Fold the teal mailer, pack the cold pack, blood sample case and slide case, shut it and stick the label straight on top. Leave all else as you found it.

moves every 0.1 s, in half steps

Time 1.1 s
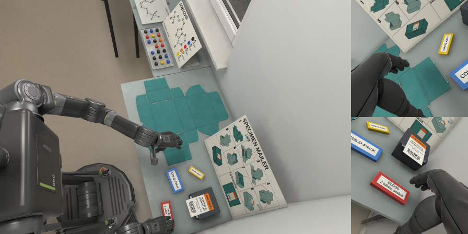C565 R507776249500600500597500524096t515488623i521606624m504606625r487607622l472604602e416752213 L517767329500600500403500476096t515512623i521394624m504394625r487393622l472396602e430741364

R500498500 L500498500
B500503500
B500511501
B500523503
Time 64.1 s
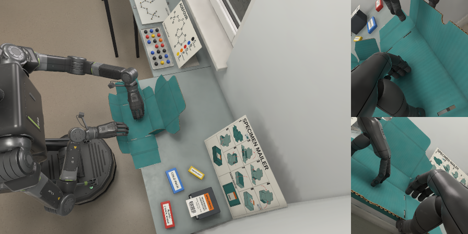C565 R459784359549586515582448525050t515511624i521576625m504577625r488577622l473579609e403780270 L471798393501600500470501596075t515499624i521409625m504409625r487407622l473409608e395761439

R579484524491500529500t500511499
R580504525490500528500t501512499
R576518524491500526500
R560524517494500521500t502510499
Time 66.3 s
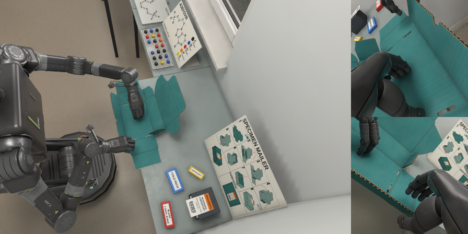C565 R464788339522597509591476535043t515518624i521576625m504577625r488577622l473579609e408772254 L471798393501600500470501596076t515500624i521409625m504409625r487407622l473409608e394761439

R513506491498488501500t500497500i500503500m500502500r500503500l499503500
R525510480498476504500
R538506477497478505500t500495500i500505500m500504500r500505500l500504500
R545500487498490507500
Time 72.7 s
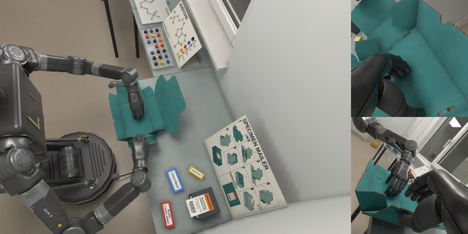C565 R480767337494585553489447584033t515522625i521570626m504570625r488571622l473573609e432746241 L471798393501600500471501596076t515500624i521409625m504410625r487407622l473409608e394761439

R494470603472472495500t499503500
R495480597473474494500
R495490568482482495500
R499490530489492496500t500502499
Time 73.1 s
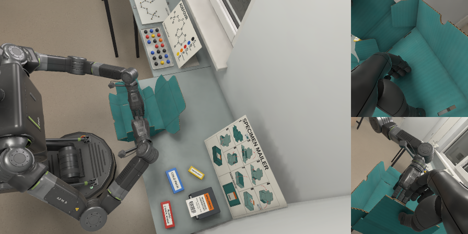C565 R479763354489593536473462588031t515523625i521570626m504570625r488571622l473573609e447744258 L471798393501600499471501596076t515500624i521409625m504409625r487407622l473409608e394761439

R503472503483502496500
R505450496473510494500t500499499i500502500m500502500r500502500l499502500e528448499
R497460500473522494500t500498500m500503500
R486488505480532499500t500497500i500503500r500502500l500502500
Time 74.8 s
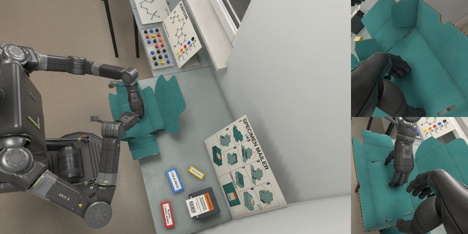C565 R467762356499600501541499591055t515512624i521582626m504582625r488583622l473585610e452736258 L471798393501600500471501596076t515500624i521409625m504409625r487407622l473409608e394761439

hold
hold
R500500503
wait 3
R493506504496516501500t500498500i500502500m500503500r500502500l500502500
R482512507491530502500m500502500
R478522511488540505500t500496500i500503500m500503500r500503500l500503500
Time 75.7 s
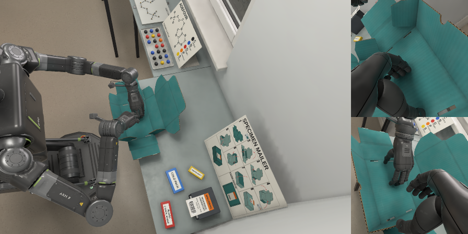C565 R466763356498600499550502587058t514511624i521583626m504584625r488584622l472587609e452737261 L471798393501600499471501596076t515500624i521409625m504409625r487407622l473409608e394761439

R481530511490542506500t501498500
R481538511492542509500t501497500i500503500m500503500r500503500l500502499
R482538510492540509500l500501500
R482540510492540509500t500496500i500503500m500503500r500503500l500503499
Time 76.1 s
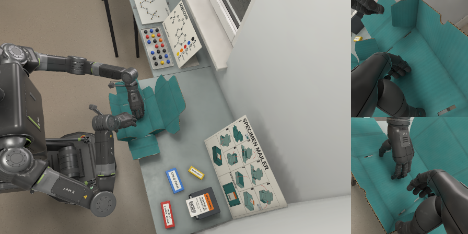C565 R461770358492600494571510569064t515507624i521586626m504586625r488587622l472589609e453742268 L471798393501600500471501596076t515500624i521409625m504409625r487407622l473409608e394761439

R482538510492540509500t500498500l500502500
R482540510492540509500t500497500i500503500m500503500r500503500l500502499
R484540509492542509500e496526541
R488552508494542508500t500497500i500502500m500502500r500502500l500503499e492528533
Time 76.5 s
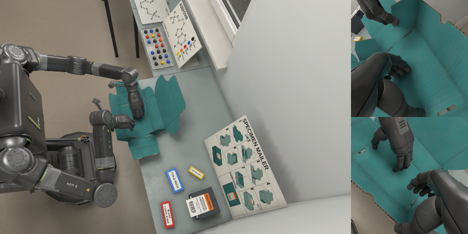C565 R457777360484598493587518546070t515504624i521589626m504589625r488590622l473589609e452748276 L471798393501600500471501596076t515500624i521409625m504409625r487407622l473409608e394761439

R495564504494540508500
R504570502495536507500i500501500m500501500
R517564501497530508500
R532542506498518510500
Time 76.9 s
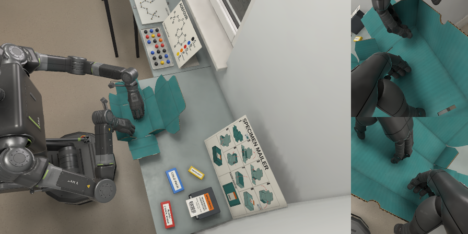C565 R457790360477597495594524523073t515502624i521591626m504591625r488591622l473593608e448754280 L471798393501600500471501596076t515500624i521409625m504409625r487407622l473409608e394761439

R546518513498508513500
R553500518496502514500
R551500516496500517500t500503501
R536506511496498522500t501504501
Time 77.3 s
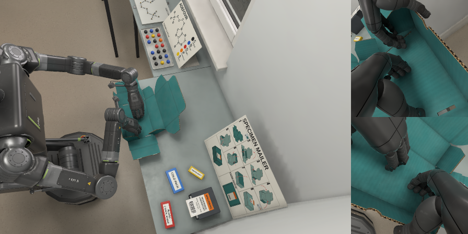C565 R465792362469595494593532518076t515500624i521591626m504591625r488591622l473593608e450753284 L471798393501600500470501596076t515500624i521409625m504409625r487407622l473409608e394761439

R518512505495498528500t501505501
R506516500495500531500
R503516500494500529500t501506501
R499516498494500521500t500506501
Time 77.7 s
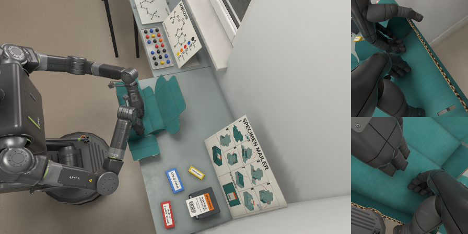C565 R468792364451587491585550517076t515499624i521590625m504591625r488591622l473593608e451751288 L471798393501600500470501596076t515500624i521409625m504409625r487407622l473409608e394761439

Rt500507501
R495518497497498508500t500509501
Rt501509501i501501500
Rt501510501
Rt501510501 L495514504l499497499
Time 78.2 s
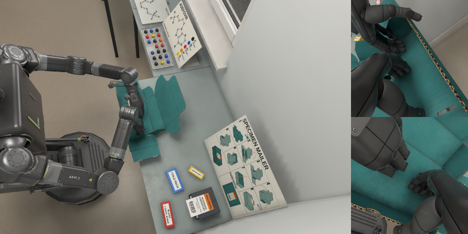C565 R468792364449586491584551517076t515500624i520591625m504591625r488591622l473593608e452751289 L471798393501600500470501596076t514500624i521409625m504409625r487407622l473409608e394761439

Rt501511501 L495494504t501500501i500498501m500497501r500498500l499496498
Ri501501501 L490478519497492500500t501502500i501497500m501496500r500497500l499495498
Rt501512501 L483470544493478492500t501503500m501497500
L473470569492466488500t500502500
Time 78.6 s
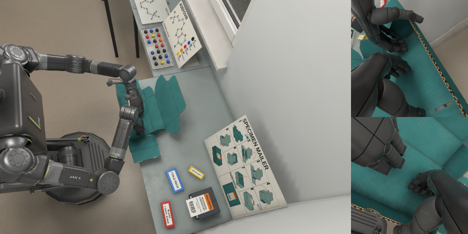C565 R468792364449586491584551517075t515500624i520590625m504591625r488591622l473593608e452751288 L469794397503600498465503594080t515501624i521406625m504405625r487405622l472406607e391762443

Rt500513501i502502500 L468474576491462487500i500499500
Ri502502500 L468474576490462485500
Rt501513501i502502500 L469476574490462485500
Rt501513501 L474480570491460487500t500498500i500502500m500501500r500501500l500499500
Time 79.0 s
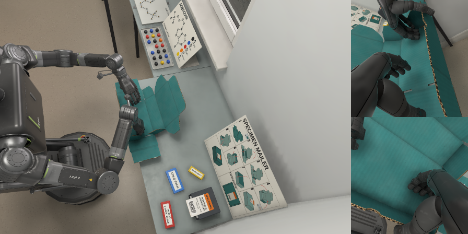C565 R468792364449586491584551517074t515501624i520591625m504591625r488591622l473593608e452751288 L463789411514599494443513581082t515502625i521405625m504405625r487404622l472405607e373763452

Ri502502501 L481486564493460492500t500492501i500505501m500503501
Rt501513501 L491492553495460497500t500496500i500504500m500504500r500504500l500502501
L500496545496458501500t500490500i500505500
L503502540497458505500t500502500i500500499r500501500l501500500
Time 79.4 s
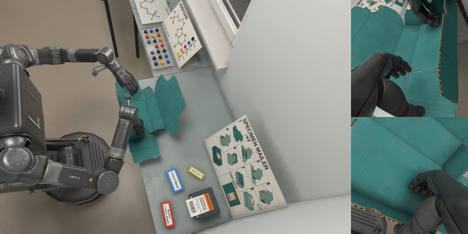C565 R468792364450586491584551517073t515502624i520591626m504591625r488591622l473593608e452751288 L460787422519598494426519564073t515496625i521409626m504408625r487407622l472405607e361764455

Ri503502500 L506502540497458505500t500499500i500501500m500502500r500503500l500503501
Rt501513501 L506502540497458505500t500489499i500507500m500506500r500506500l500505502
L506500540497458505500t500501499i500503500m500502500r500502500l500501500e487514485
L503502540497458505500t500499499i500505500m500505500r500505500l500504501
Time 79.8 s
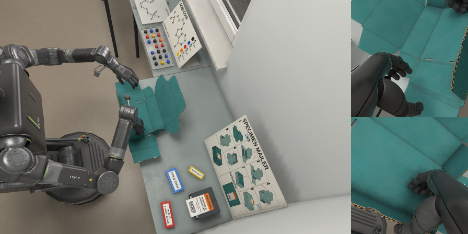C565 R468792364450586491584551517073t515502624i521591626m504591625r488591622l473593608e451751288 L460787431517598497408517536060t515489625i521415625m504413625r487412622l472409609e358765453

L504502539497458505500t500497500m500502500r500504500l500505500
L510504536498458507500t501483499i500508500m500505500r500507500l500505500
L522508531498458510500t500496500i500503500r500503500l499499499
L547518520498462513500t500499500i500504500m500505500r500505500l499502498
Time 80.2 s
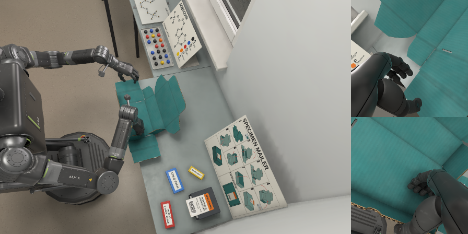C565 R468792364450586491584551517073t515503624i521591626m504591625r488591622l473593608e451751288 L461788437514599499402514512049t516482624i521420625m504416625r488417622l474419611e359768450

L579530505499464520500m500505500
Ri503501500 L598536491500468524500t500490499i500505500m500501500r500505500l499503498
L603536482500470524500t500499500i500502500m500501500r500502500l500496499
L580528467500478518500t500495500i500504500m500502500r500502500l500501500
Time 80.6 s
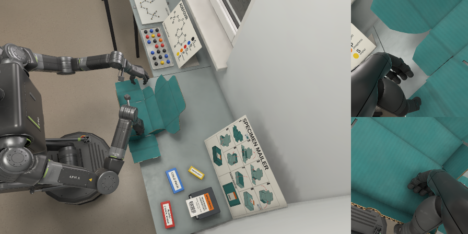C565 R468792364449586491584551517073t515502624i521591625m504591625r488591622l473593608e451751288 L478794438499600499401499485042t515479624i521424625m504420625r488422622l472420609e380768441

L545512451501488507500t500504500i499500500m500504500
L504490446503500495500i500499500
Ri502502500 L473468457504506483500t500503500i500499500
L456460464506510473500
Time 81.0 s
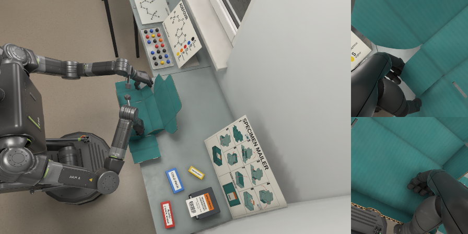C565 R468792364449586491584552517073t515502624i522590625m504591625r488591622l473593608e451751289 L481793429500600500402500482044t515482624i520423625m504424625r488423622l472421609e384770436

L454462463505512466500i501501500
L463472455505514464500
Rt501514501i501503500 L479482449504516462500
L503492442502516466500
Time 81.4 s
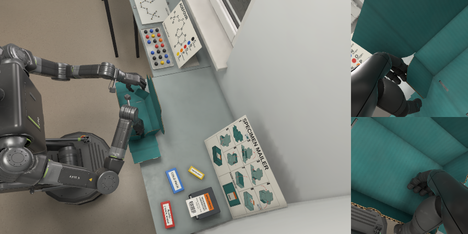C565 R468792364449585491584552517073t515502624i522590625m504591625r488591622l473593608e451751289 L474787421524597503403524490044t515483624i521423626m504424625r488423622l472421609e369775436

L523500438500514473500
L537510439500510482500
L542524442
Ri500503501 L542536450
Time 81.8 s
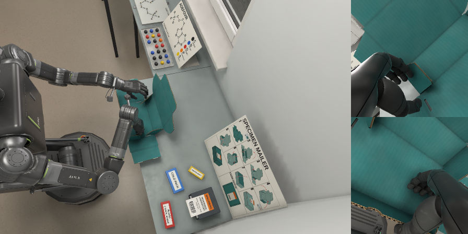C565 R468792364449585491584552517073t515503624i522590625m504591625r488591622l473593608e451751289 L480788409538593501407538497044t515483624i521424625m504424625r488423622l472421609e369778429

L537544460
Ri500504500 L524538476
L512522489
L504508499
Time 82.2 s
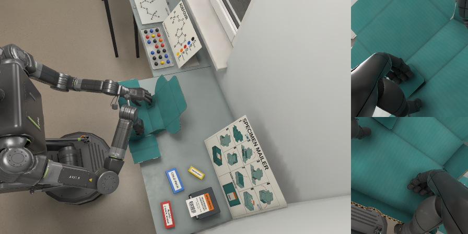C565 R468792364449586491584552518072t515503624i521590626m504591625r488591622l473593608e451751289 L485794403538593501407538497044t515483624i521424625m504424625r488423622l472421609e372779423

hold
L493486517
L477456541
L455444563
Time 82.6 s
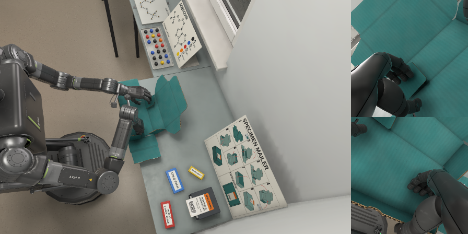C565 R468792364449585491584552518071t515504625i521590625m504591625r488591622l473593608e451751289 L484793405538593501407538497043t515482624i521424625m504424625r488423622l472421609e371779426

Rt502512500i501505500 L433458569
L415484561
Rt502511500 L403500547
Rl499500500 L419506528
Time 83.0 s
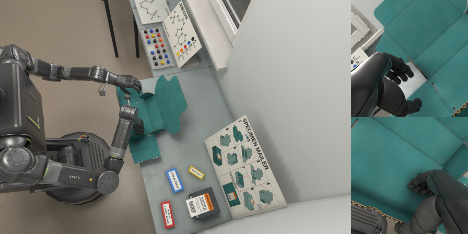C565 R468792364449585491584552518070t515505624i521590626m504591625r488591622l473593608e451751289 L470786417538593501408538497044t515482624i521424625m504424625r488423622l472421609e355776437

Rt501509501 L458504513
hold
Rl499500500
Rt502509501i500506499l499501500 L504502499
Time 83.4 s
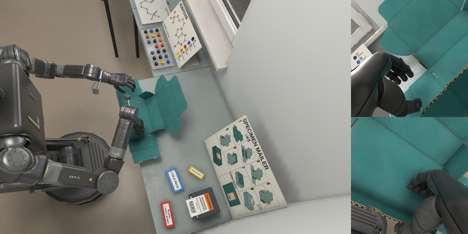C565 R468792364449585491584552518071t515504624i521590626m504591625r488591622l473592608e451751289 L461786420538593501407538497044t515482624i521424625m504424625r488423622l472421609e349775439

hold
Rl499502499
Rt502509501 L504502499
Ri501506500 L506504498
Rl500502500
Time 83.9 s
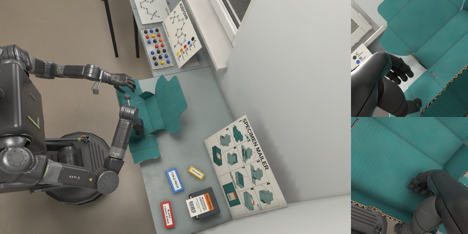C565 R467792364449585491583552518072t515503624i521590625m504591625r488591622l472593608e451751289 L461787419538593501407538497044t515482624i521424625m504424625r488423622l472421609e349775439

Rl499502499
Ri501507499l499500500
Rt502509501l500499500
L500500503501502502500t500503500i500497500m500497500r500497500l500497500
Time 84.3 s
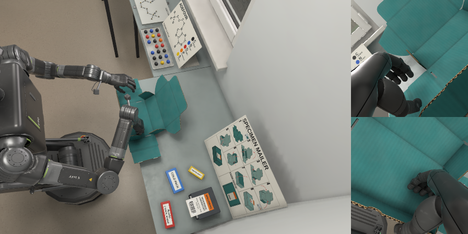C565 R468792364449585491583552518072t515503624i521590625m504591625r488591622l472592608e451751289 L461787419538593501407538497044t515482624i521424625m504424625r488423622l472421609e349775439

L477498510501514507500
Ri501508500 L449498515502526514500
L431500509500526518500t500503500i500497500m500497500r500497500l500497500
L429502495500516518500
